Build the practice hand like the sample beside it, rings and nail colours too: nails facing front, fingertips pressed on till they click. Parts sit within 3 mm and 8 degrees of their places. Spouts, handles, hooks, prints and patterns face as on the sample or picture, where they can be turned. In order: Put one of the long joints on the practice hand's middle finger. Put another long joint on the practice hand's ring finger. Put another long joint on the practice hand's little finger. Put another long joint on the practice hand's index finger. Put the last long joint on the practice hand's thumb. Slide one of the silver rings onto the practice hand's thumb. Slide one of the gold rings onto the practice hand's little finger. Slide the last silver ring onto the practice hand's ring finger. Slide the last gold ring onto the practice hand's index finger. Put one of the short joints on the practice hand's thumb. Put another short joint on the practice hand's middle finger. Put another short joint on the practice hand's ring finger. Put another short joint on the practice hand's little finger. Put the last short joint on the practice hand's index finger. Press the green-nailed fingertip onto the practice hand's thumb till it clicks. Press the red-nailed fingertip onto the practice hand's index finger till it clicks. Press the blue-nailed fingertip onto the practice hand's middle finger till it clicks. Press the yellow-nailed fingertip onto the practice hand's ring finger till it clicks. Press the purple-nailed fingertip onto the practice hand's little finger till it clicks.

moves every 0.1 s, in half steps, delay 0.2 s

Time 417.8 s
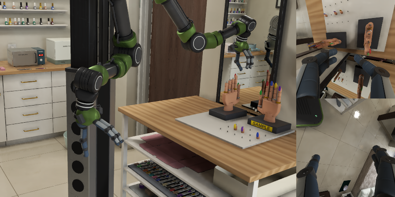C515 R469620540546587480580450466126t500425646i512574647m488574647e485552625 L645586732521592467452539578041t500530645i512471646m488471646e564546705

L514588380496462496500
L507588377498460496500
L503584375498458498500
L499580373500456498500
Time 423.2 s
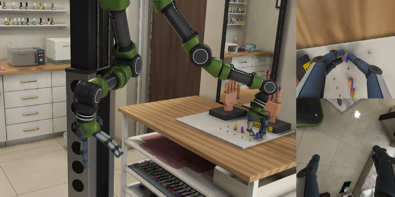C515 R469631540546587480579450466126t500425646i512574647m488574647e485563625 L643647655520598507408521467010t500515646i512490646m488488647e569557672

L496466502502528496500t500490496m500506497
L496464504501538494500
L497464508501546492500t500492497
L495464515501548490500
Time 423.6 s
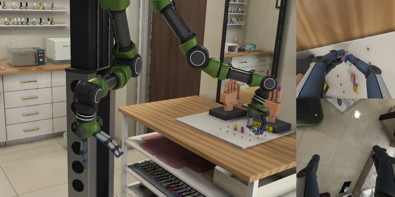C515 R469631540546587480579450466126t500425646i512574647m488574647e485563625 L643641655523597504405523481007t500512644i512490646m488487646e565560672

L496464521501550490500
L495464525501550490500
L495464531501550490500
L496464535499550490500
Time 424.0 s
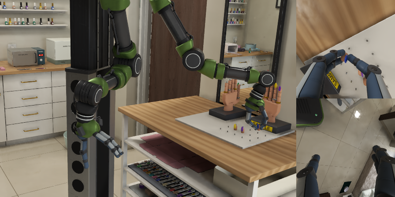C515 R469631540546587480579450466126t500425646i512574647m488574647e485563625 L643636657528596498404528503007t500512644i512491646m488487646e560563673

L494464541499550492500
L495464547497550492500
L494462555497552492500
L492462561497552492500
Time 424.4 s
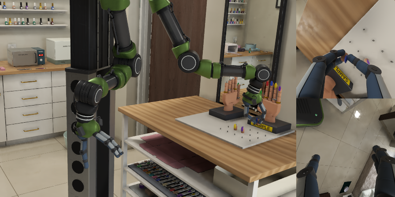C515 R469631540546587480579450466126t500425646i512574647m488574647e485563625 L642631663531594490410533529007t500512644i512491646m488487646e555566676

L491458571497552492500
L488456580497550492500
L489450590495550492500
L486446598495550494500
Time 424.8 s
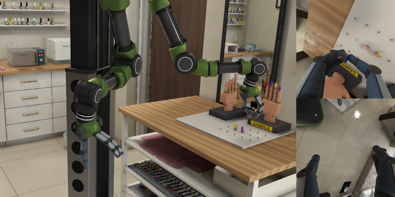C515 R469631540546587480579450466126t500425646i512574647m488574647e485563625 L641624675530593478425538554007t500512644i512491646m488487646e551568680

L485440610495550494500
L482436620498550496500
L481432629498548498500
L479430631500544498500i500509497m500507498
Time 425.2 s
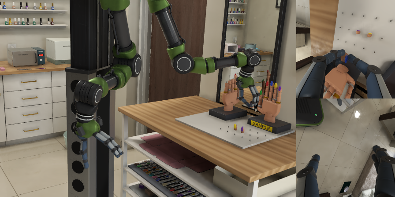C515 R469631540546587480579450466126t500425646i512574647m488574647e485563625 L639616690526591468441541569007t500512644i512491646m488487646e549569686

L477428631502540500500t500490496i500510496m500508497
L477428631504536500500m500509497
L475428631504530502500
L475426631506526503500t500489496i500510496
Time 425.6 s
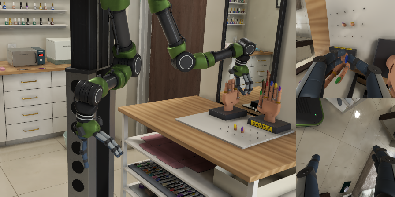C515 R469631540546587480579450466126t500425646i512574647m488574647e485563625 L636605710519591463458542581006t500513644i512491646m488487646e552567693

L475426629511522505500
L475426627515520505500
L476432619521512506500
L477440605525506507500
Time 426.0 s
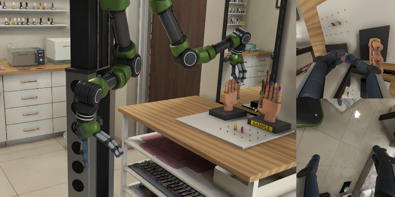C515 R469631540546587480579450466126t500425646i512574647m488574647e485563625 L632594731513593465469537587006t500513645i512491646m488487646e556563701

L482458574527500509500
L488476543523496508500
hold
hold
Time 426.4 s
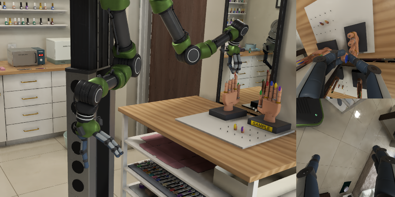C515 R469631540546587480579450466126t500425646i512574647m488574647e485563625 L629587745507597478469523592006t500512645i512491646m488487646e559561705

L496498500504498502500
hold
hold
hold
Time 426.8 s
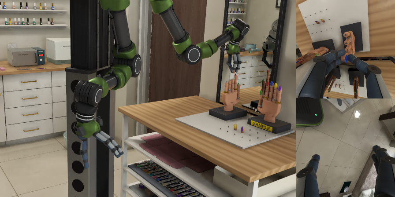C515 R469631540546587480579450466126t500425646i512574647m488574647e485563625 L629586746507598480467521592006t500512645i512491646m488487646e559561705

hold
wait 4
L498506496500498498500
L498516496500496498500
L498524496
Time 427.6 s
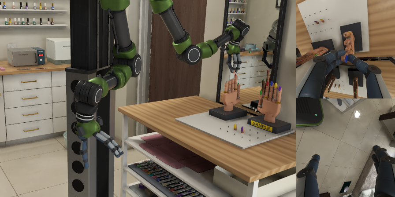C515 R469631540546587480579450466126t500425646i512574647m488574647e485563625 L629587746507598481467521592006t500512645i512491646m488487646e559561705

L498528496
L498524496500498500500
L498520498
L498514498
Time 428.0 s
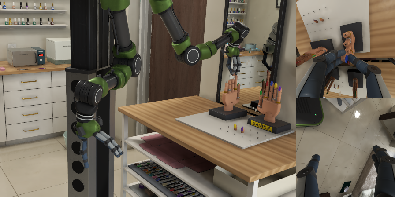C515 R469631540546587480579450466126t500425646i512574647m488574647e485563625 L629591745508598480466521592006t500512645i512491646m488487646e558562704

L496512500
hold
L496504498
hold
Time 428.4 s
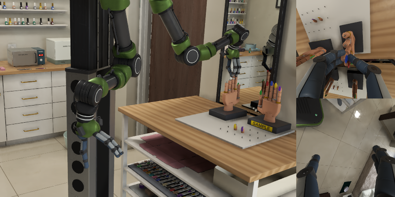C515 R469631540546587480579450466126t500425646i512574647m488574647e485563625 L629593745508598481465521591006t500512645i512491646m488487646e557562704

hold
L498504498t500485493i500514494m500512495
L498506498498500500500t500484493m500513495
L498512498496500498500
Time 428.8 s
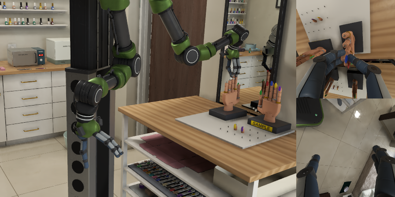C515 R469631540546587480579450466126t500425646i512574647m488574647e485563625 L629593745508598481465521591006t500512645i512491646m488488646e557562704

L498516500i500514493
L498522500494500497500
L498526500492500497500t500483492i500513494
L498530500490500497500
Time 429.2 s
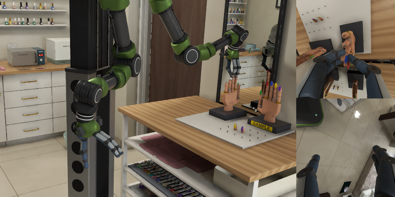C515 R469631540546586480579450466126t500425646i512574647m488574647e485563625 L629594746509597479466523591004t500511644i512492645m488488646e557562704

L498532500490500499500
L500534498
L500536498496500500500
hold
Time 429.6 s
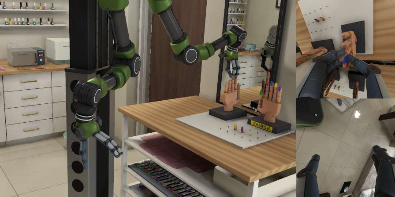C515 R468631540546586480579450466126t500425646i512574647m488574647e485563625 L629596746511596474466528590003t500509643i512491645m488487646e556562705

L500524496500500502500
L500518496
L500510496
L500502496
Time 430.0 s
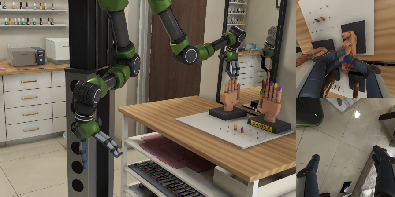C515 R468631540546586480579450466126t500425646i512574647m488574647e485563625 L629596746511596474466528590003t500508642i512491645m488487646e556562706

L500498496
L500498496
L500498496
hold
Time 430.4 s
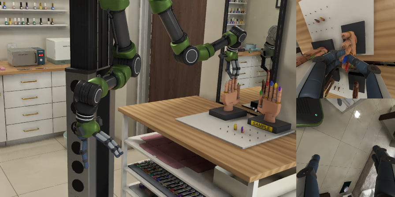C515 R469631540546587480579450466126t500425646i512574647m488574647e485563625 L629596746510596474466528590003t500509643i512491646m488487646e557562705

hold
L498498496
L498496498
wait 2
Lt500489495i500510496m500510496
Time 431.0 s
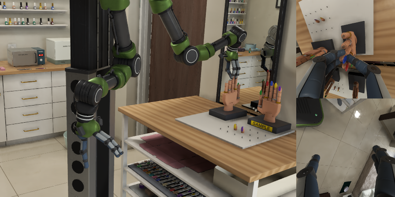C515 R469631540546587480579450466126t500425646i512574647m488574647e485563625 L629596746510596474466528590003t500510643i512491646m488487646e557562705

Lt500496499i500504499m500503499
Lt500501500i500499500m500499500
Lt500502500i500498500m500498500
Lt500503500i500497500m500497500
Lt500504500i500495500m500495500
Lt500513501i500484500m500488500
Li500482500m500488500
Li500488500m500494500
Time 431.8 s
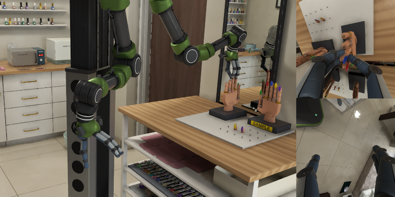C515 R469631540546587480579450466126t500425646i512574647m488574647e485563625 L629596746510596474466528590013t500515644i512487646m488483646e557562705

Lt500504501i500497500
L496498498
hold
hold
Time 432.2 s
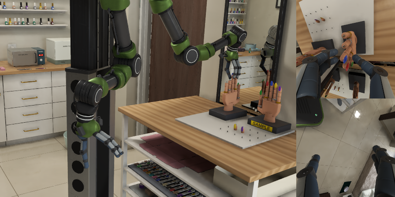C515 R469631540546587480579450466126t500425646i512574647m488574647e485563625 L629596746510596474466528590035t500526645i512474646m488475646e557562705

L496496498
L498492498i500501501
hold
hold
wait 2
